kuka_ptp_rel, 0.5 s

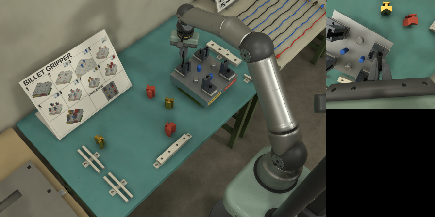R joints 10 36 -1 77 1 67 -135, 628 -110 197, 0 0 -100, 83 56 0, 6. Torso joints 538. Base. Camera -17 663 1251, 40 -40 -82, -71 -71 0

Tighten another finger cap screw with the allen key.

PTP_REL {A1 0.02, A2 -0.01, A3 0.03, A4 0.51, A5 -0.02, A6 -0.51, A7 0.01}
GRIP(0.2)
